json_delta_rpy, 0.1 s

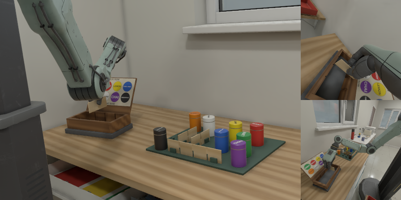R 676 293 936, 17 4 -98, 9 99 5, 0, tips 20 47 148, 30 65 150, 8 65 149, -14 52 67. Base. Camera -542 -577 1274, 87 44 -23, 43 -90 -8

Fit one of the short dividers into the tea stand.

{"arm": {"position": {"x": 1.8, "y": 17.3, "z": -1.7}, "rotation": {"roll": 0.2, "pitch": 0.0, "yaw": 0.3}}}
